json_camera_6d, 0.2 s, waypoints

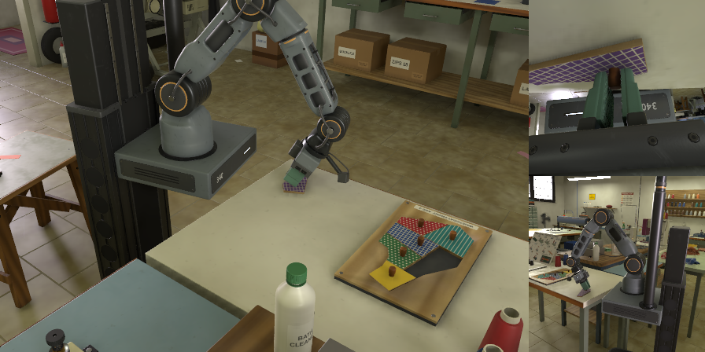R 74 3 1296, -48 68 56, -29 48 -83, 12. Base. Camera 677, 1 -87 -50
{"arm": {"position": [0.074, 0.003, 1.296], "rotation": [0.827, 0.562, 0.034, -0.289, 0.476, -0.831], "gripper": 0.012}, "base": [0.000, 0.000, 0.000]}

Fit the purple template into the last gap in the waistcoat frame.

{"arm": {"position": [0.077, -0.014, 1.283], "rotation": [0.832, 0.552, 0.049, -0.268, 0.479, -0.836], "gripper": 0.000}, "base": [0.000, 0.000, 0.000]}
